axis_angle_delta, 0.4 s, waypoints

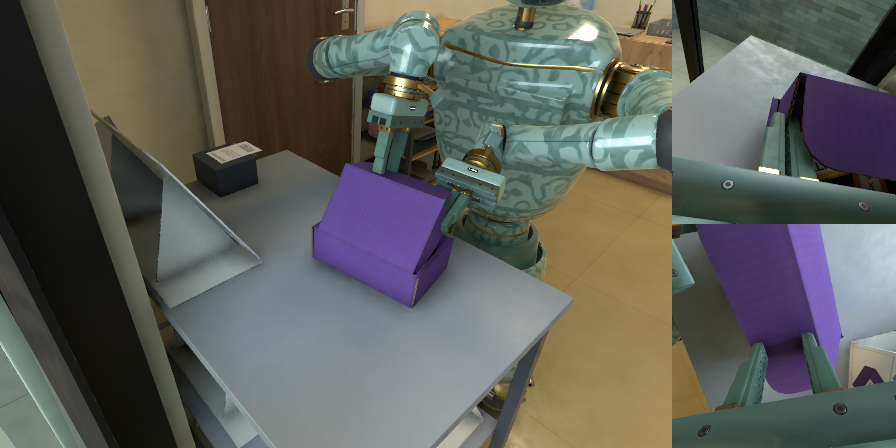R 553 -35 184, 27 0 -96, 96 1 27, 35. L 561 94 124, 93 5 -37, 8 -99 6, 2. Base. Camera 1149 375 534, -62 -55 -55, -67 75 0

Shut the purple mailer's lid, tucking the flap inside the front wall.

right position: 0.0 0.1 -0.4; rotation: 0.89 0.46 -0.08 0.5; gripper: 3.8
left position: -0.1 -0.1 -0.2; rotation: -0.63 0.52 -0.57 1.3; gripper: 0.0
base: 0.0 0.0 0.0
